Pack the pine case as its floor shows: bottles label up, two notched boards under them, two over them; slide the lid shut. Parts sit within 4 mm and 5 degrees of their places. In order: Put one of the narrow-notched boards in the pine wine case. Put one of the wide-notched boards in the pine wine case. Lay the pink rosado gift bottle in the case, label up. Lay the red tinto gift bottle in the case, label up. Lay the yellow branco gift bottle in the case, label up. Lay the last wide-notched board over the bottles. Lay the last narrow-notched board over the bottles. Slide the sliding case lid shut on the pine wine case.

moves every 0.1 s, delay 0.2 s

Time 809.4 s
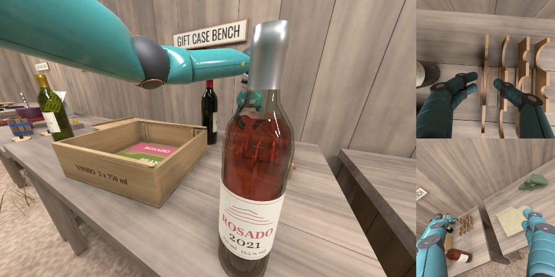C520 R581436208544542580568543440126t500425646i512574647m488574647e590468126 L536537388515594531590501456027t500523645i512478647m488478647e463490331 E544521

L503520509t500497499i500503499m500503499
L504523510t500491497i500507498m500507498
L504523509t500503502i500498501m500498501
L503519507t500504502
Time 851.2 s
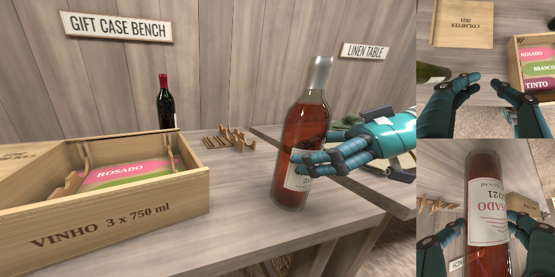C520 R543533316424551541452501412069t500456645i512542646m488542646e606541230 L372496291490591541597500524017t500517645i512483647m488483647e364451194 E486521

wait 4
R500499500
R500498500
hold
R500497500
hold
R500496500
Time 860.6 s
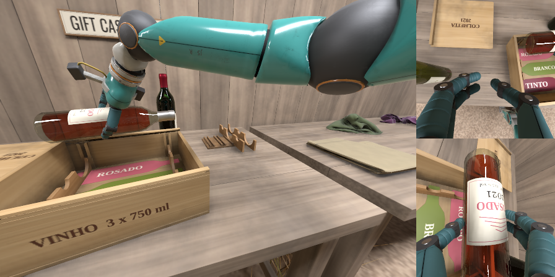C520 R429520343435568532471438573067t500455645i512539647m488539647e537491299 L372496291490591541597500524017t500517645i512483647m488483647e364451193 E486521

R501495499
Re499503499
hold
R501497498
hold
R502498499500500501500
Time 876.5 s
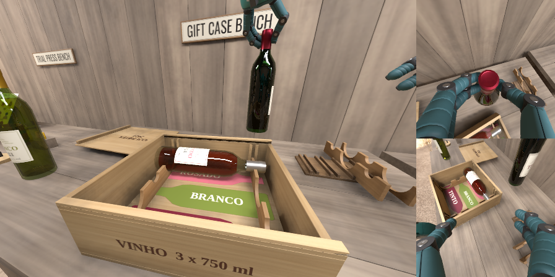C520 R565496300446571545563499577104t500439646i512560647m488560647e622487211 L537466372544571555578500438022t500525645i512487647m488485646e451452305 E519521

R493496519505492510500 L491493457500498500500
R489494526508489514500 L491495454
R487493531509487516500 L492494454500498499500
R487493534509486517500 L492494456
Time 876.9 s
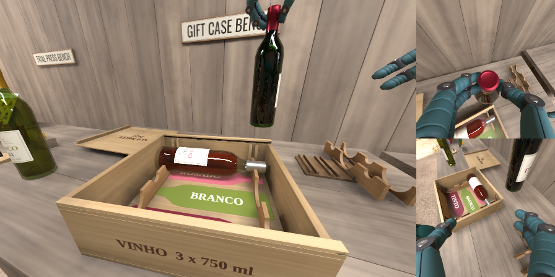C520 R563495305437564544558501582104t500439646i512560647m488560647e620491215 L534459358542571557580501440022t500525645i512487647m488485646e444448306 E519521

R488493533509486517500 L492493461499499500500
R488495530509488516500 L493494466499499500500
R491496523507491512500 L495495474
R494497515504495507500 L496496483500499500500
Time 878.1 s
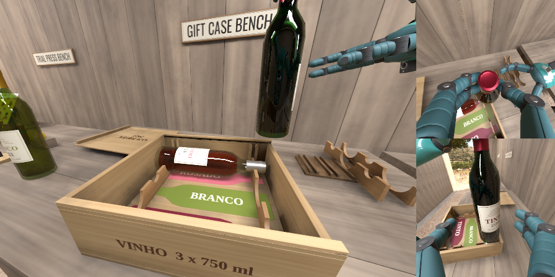C520 R554490326408526529530499595104t500439646i512560647m488560647e603502239 L530457332540570558582500443022t500525645i512487647m488485646e437444305 E519521

R500500499 L499496498
hold
L499496498500500499500
hold
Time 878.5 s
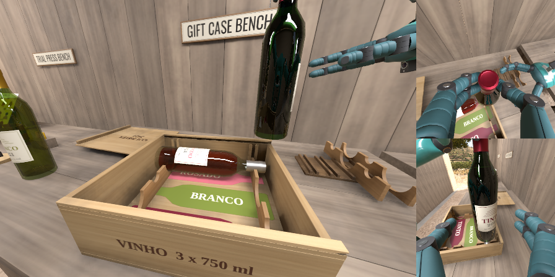C520 R555490326408526529530499595104t500439646i512560647m488560647e603502239 L530457332540571558582500443022t500525645i512487647m488485646e437444305 E519521

hold
R494501501500499499500t500507500i500495500m500496500
R488504504501499498500
R480506507502498498500i500495500m500496500
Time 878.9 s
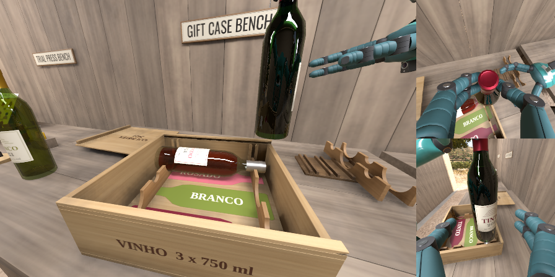C520 R555490326408526529530499595104t500439646i512560647m488560647e603502239 L530457332541570558582500443022t500525645i512487647m488485646e437444305 E519521

R475507509502497498500i500497500m500496500
R473507509502498498500m500496500
R474508507t500499500i500498500m500499500 Lt500470486i500524487
R477507505t500511501i500489501m500491501
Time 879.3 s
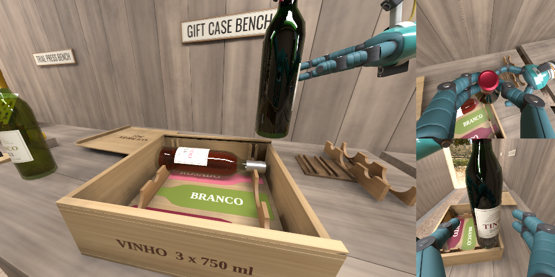C520 R547492329408528527527497596093t500445646i512554647m488556647e599502243 L530457332541570558582500443022t500525645i512487647m488485646e437444305 E519521

R482505505t500503500i500497500m500497500 L500496498
R487503503t500512500i500491500m500490500
R493502502t500495499i500505499m500503499
R497501500
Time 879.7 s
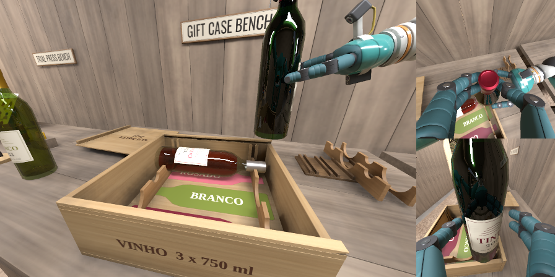C520 R537496332408529526526496596081t500451646i512548647m488550647e595504246 L530457332541570558582500443022t500525645i512487647m488485646e437444305 E519521

hold
Rt500497500i500503500m500503500
hold
Rt500507500i500495500m500495500
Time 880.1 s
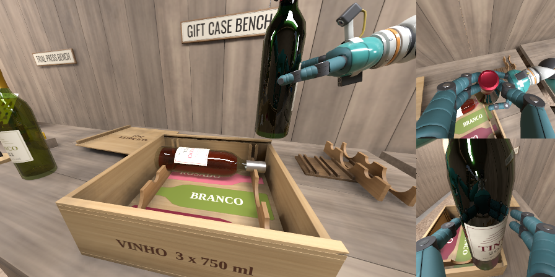C520 R535496333408529526526496596088t500447645i512552646m488551647e594504247 L530457332541570558582500443022t500525645i512487647m488485646e437444305 E519521

R499500499m500495500
Ri500495500m500495500
Ri500495500m500495500
R499499500i500495500m500495500
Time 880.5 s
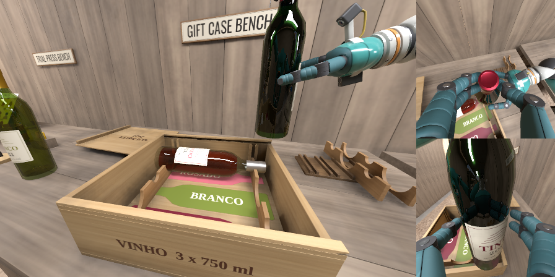C520 R535496333408529527526496596081t500451645i512549646m488549647e594504247 L530457332541570558582500443022t500525645i512487647m488485646e437444305 E519521

Rt500496500i500495500m500495500
Ri500495500m500495500
Ri500495500m500495500
Ri500495500m500495500
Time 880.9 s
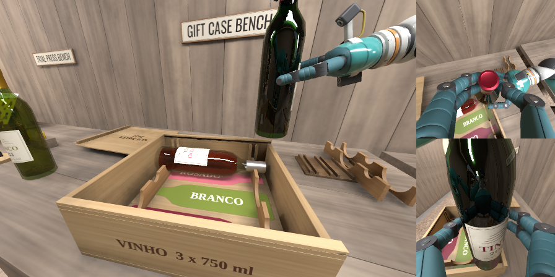C520 R535496333408529526526496596075t500452645i512544646m488544647e594504247 L530457332541570558582500443022t500525645i512487646m488485646e437444305 E519521

Ri500495500m500495500
Ri500495500m500495500
Ri500500501m500495500
Rt500510500i500496499
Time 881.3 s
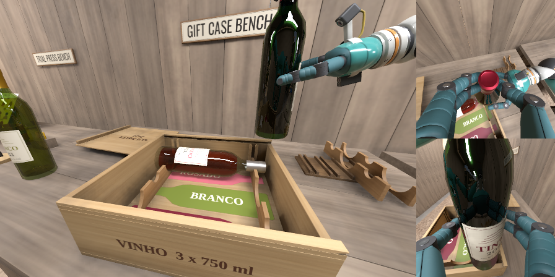C520 R535496333408529527526496596073t500448645i512539646m488539647e594504247 L530457332541570558582500443022t500525645i512487647m488485646e437444305 E519521

Rt500524498i500486498m500487498
Rt500536494i500477495m500478495
Rt500537493i500474494m500474493
Rt500537493i500472494m500472493
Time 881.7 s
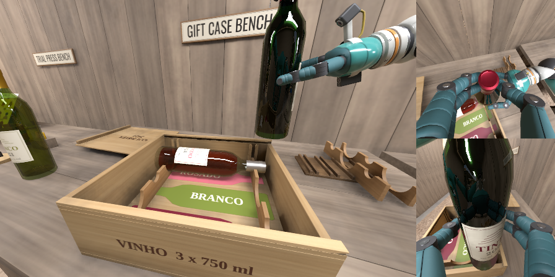C520 R535496333408529526526496596069t500451645i512538647m488537647e594504247 L530457332541570558582500443022t500525645i512487647m488485646e437444305 E519521

Rt500536493i500472493
hold
R499500499
hold
R499499500
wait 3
L499499499500500500500t500484495i500513495m500513495
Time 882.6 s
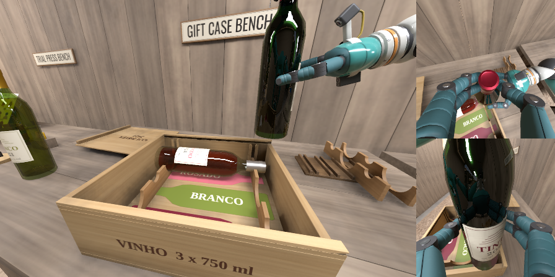C520 R535496333408529527526495596067t500452645i512537646m488537647e594504247 L530457332541570558582500443022t500525645i512487647m488485646e437444305 E519521

L499499498t500500501i500501500m500501500
L499498498t500501500i500499500m500499500
L499497498t500502500i500497500m500497500
L499499498t500502499i500497499m500496499
L498500497t500507499i500488499m500488499
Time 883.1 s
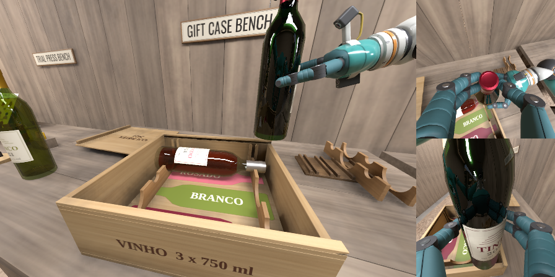C520 R535497333408530526526496596067t500452645i512537646m488537647e594505247 L530457332541570558582500443026t500528646i512485647m488484647e437444305 E519521

L497497496t500513500i500480499m500482500
R499495499 L496492494t500509500i500483500
R498495498498502500500 L494484491t500503500i500490500
R497495496496504500500 L490478488t500498500
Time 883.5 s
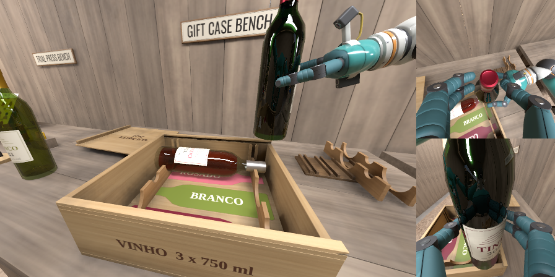C520 R534497333408529526526496596067t500452645i512537646m488537647e594505247 L529455331541570558582500443049t500537645i512470647m488470646e437443305 E519521

R495494494493507500500 L486474486t500498500i500499500
R493494493490510499500 L481473488
R492493493488512499500 L472473496
R491493493487513499500 L462476505
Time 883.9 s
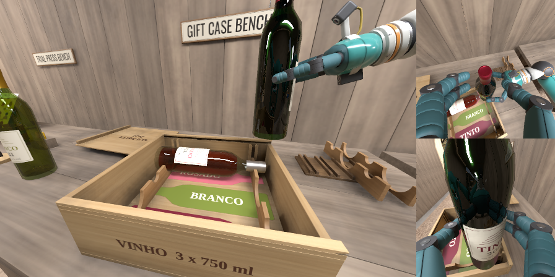C520 R532496332411532531534503594067t500452645i512537646m488537647e595505245 L524446326541570558582500443055t500537645i512465647m488465647e435438303 E519521

R490494493487513499500 L453478512
R491491493488513499500 L448479516
R491490492487513499500 L446480518
R491491492487513499500 L446480517
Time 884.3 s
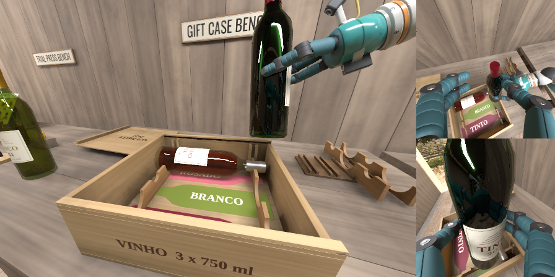C520 R529495329418541541551519584067t500453645i512537646m488537647e601502242 L507435329541570558582500443055t500537645i512465647m488465647e423435301 E519521

R491493493487513499500 L449481516
R491493493487513499500 L455483515
R491492493487513499500 L467488511
R492492493487513499500 L479492506
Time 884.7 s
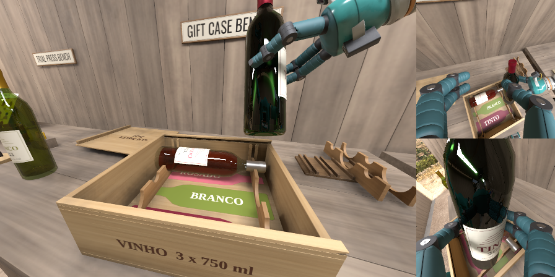C520 R525493327428551548567533567067t500453645i512538646m488537647e604495242 L484427337541570558582500443055t500537645i512465647m488465647e406436297 E519521

R492493493487513499500 L490496502
R491493493487513499500
R490494493487513499500
R490496494487513499500
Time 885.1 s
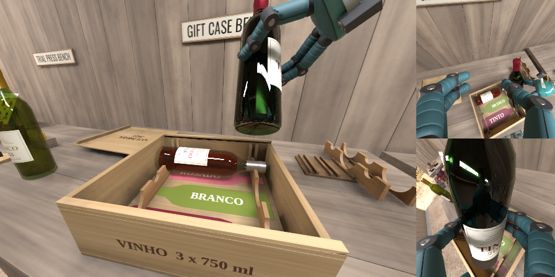C520 R521491324439561550579542545067t500453645i512538647m488537647e604487245 L476424339541571558582500443055t500537645i512465647m488465647e401436295 E519521

R491498494487513499500
R491499493487513499500
R491499493488513499500
R491500493488513499500
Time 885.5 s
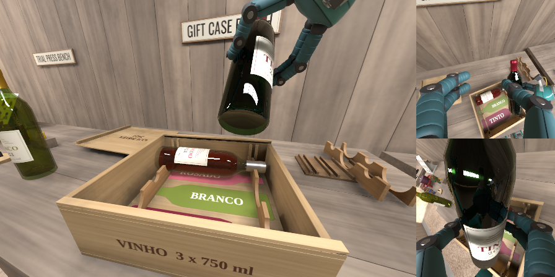C520 R516491322449572547586548520067t500453645i512538647m488538647e600480250 L476424339540571558582500443055t500537645i512465647m488465647e401436295 E519521

R490500493487513499500
R490500494487513499500
R490500494487513499500
R492500494488512499500
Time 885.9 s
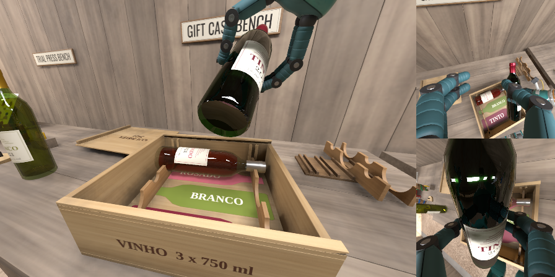C520 R512493319459581542588547493067t500453645i512538647m488538647e594475255 L476424339540571558582500443055t500537645i512465647m488465647e401436295 E519521

R496498495493507499500
R499497497
hold
hold
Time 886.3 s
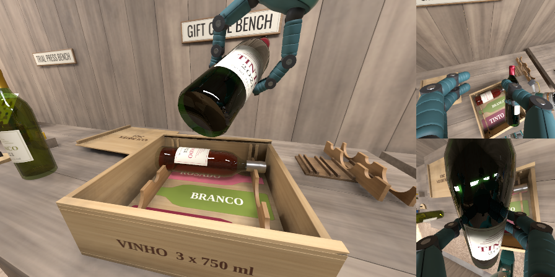C520 R509494317466587535586544474067t500453645i512538647m488538647e588471259 L476424339540571558582500443055t500537645i512465647m488465647e401436295 E519521

R496497497495506500500
R492499495489511499500
R489500494487513498500
R490501494487513498500
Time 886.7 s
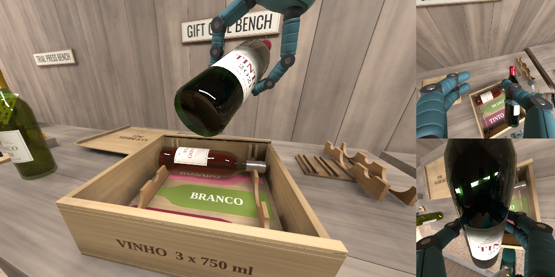C520 R508495316468589532585542467067t500453645i512538647m488538647e587471260 L476424339540571558582500443055t500537645i512465647m488465647e401436295 E519521

R491500494488513499500
R492500494488513499500
R491500494487513499500i500471493m500470492
R490500494487513499500
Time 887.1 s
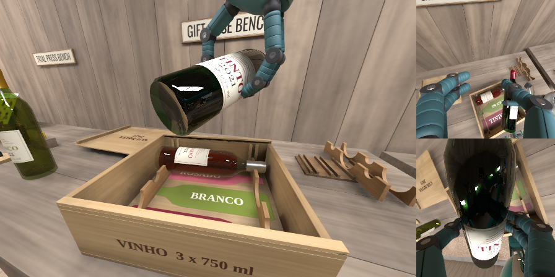C520 R504497314475595519576532444067t500453645i512538647m488538647e579467264 L476424339540571558582500443055t500537645i512465647m488465647e401436295 E519521

R491500494488513499500
R492500494488513499500
R491501495488512499500e482503506
R491502495488512499500e482504505
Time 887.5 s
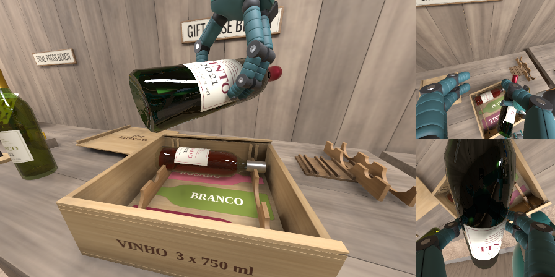C520 R500499311479598505564517425067t500453645i512538647m488538647e571466267 L476424339540571558582500443055t500537645i512465647m488465647e401436295 E519521

R492505495488512498500e485502504
R492505495488512498500e488496503
R492507495488512499500e490495502
R492506495489511499500e490497501
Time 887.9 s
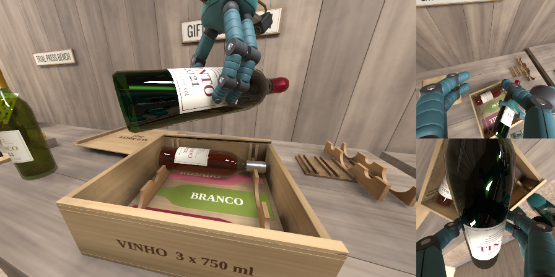C520 R496502309481598490549501413067t500453645i512538647m488538647e564467270 L476424339540571558582500443055t500537645i512465647m488465647e401436295 E519521

R492506495489511499500e489502501
R492508495489512499500e489506502
R493508496489512499500e490507502
R493507495489511499500e490507501
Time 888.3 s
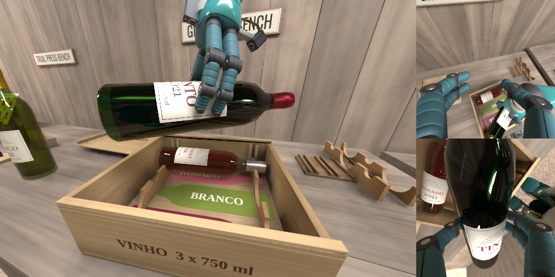C520 R492507307479595476532484407067t500453645i512538647m488538647e559467271 L476424339540571558582500443055t500537645i512465647m488465647e401436295 E519521

R493507495489511499500e490507501
R492507495489512499500e491507501
R492508495489512499500e491508501
R493508495488511499500e492509501
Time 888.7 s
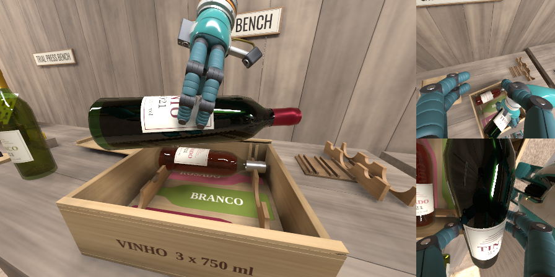C520 R489511304475590464516467407067t500453645i512538647m488537647e554471271 L476424339540571558582500443055t500537645i512465647m488465647e401436295 E519521

R493507496488511499500e492509500
R493508496489512499500e493510500
R493506496490511499500e495509499
R494505495491510499500e496508499
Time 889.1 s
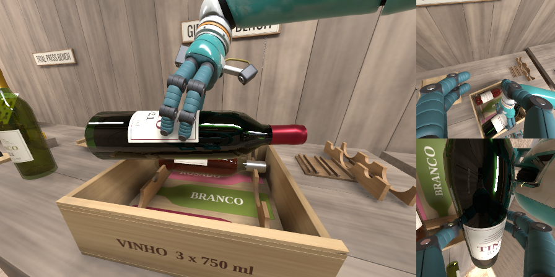C520 R485516302469583453499450413067t500452645i512537647m488537647e550476272 L476424339540571558582500443055t500537645i512465647m488465647e401436295 E519521

R495504496492508499500e498507500
R497501499495505500500e498503500
R499500499i500474493m500473492
hold
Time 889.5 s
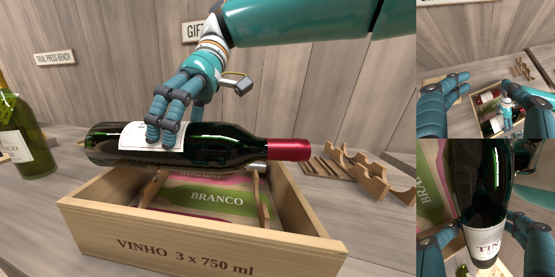C520 R483519300464577447486440421067t500452645i512537647m488536647e549480271 L476424339540571558582500443055t500537645i512465647m488465647e401436295 E519521

hold
hold
hold
hold
R502500499499500501500
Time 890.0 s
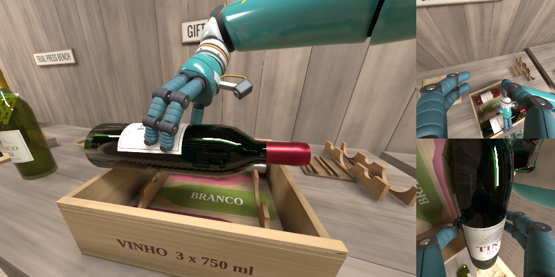C520 R482520300463576447486439422067t500452645i512536647m488536647e549481271 L476424339540571558582500443055t500537645i512465647m488465647e401436295 E519521

R503504497499500502500
R503515497499500502500
R501523498
R500528499
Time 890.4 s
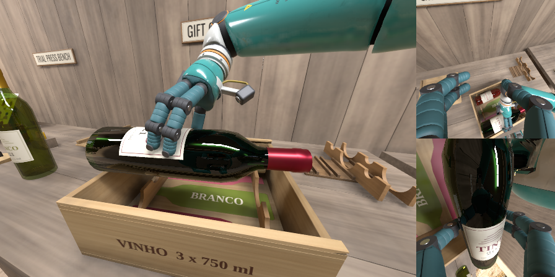C520 R483522299462575446487438423067t500452645i512536647m488536647e550483271 L476424339540571558582500443055t500537645i512465647m488465647e401436295 E519521

R499527498500500501500
R500525497
R500521497
R501517498
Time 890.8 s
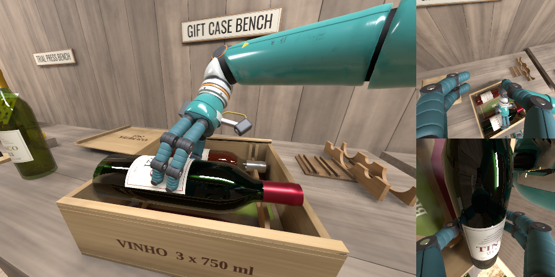C520 R483536298461574445488437424067t500451645i512536647m488536647e549489270 L476424339540571558582500443055t500537645i512465647m488465647e401436295 E519521

R500514499
R500512499
R500510499
R501508500
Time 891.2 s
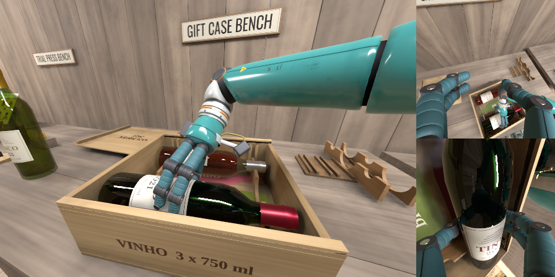C520 R483544297461574445488437423067t500451645i512536647m488536647e549494269 L476424339540571558582500443055t500537645i512465647m488465647e401436295 E519521

R501505501
R501503501
R500501500
hold
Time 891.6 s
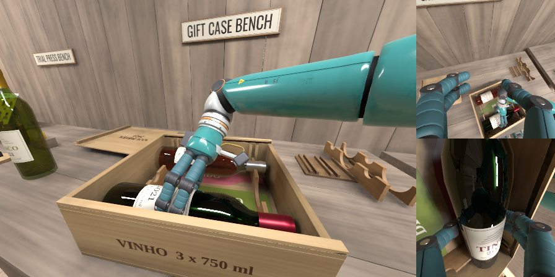C520 R483549297461574445488437423067t500451645i512536647m488536647e548496268 L476424339540571558582500443055t500537645i512465647m488465647e401436295 E519521

hold
R500497501
R500495501
R499496501
R499499502
R499501501
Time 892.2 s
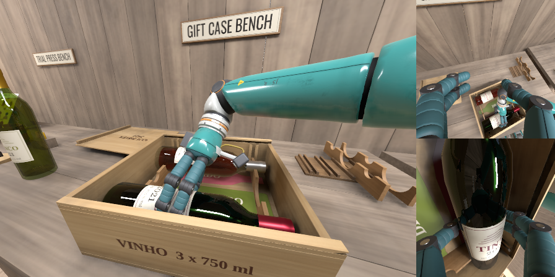C520 R483549297461574445488437423067t500451645i512536647m488536647e548497268 L476424339540571558582500443055t500537645i512465647m488465647e401436295 E519521

R500502501
hold
R500501501500501499500
hold
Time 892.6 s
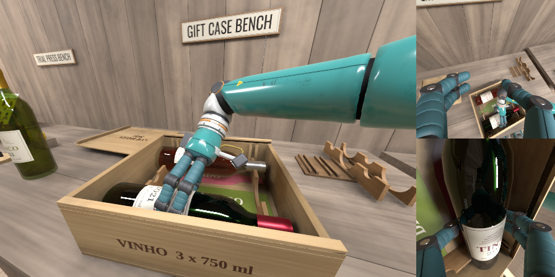C520 R483549297461574445489437423067t500452645i512537647m488537647e547497268 L476424339540571558582500443055t500537645i512465647m488465647e401436295 E519521

hold
E503500
E520500
E548500
E575500
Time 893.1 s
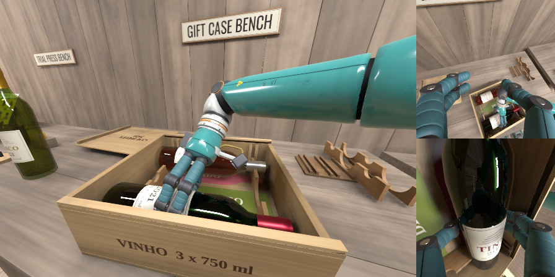C520 R483549297461574445488437423067t500452645i512537647m488537647e547497268 L476424339541571558582500443055t500537645i512465647m488465647e401436295 E519521

E589500
E581500
R500501501 E554500
hold
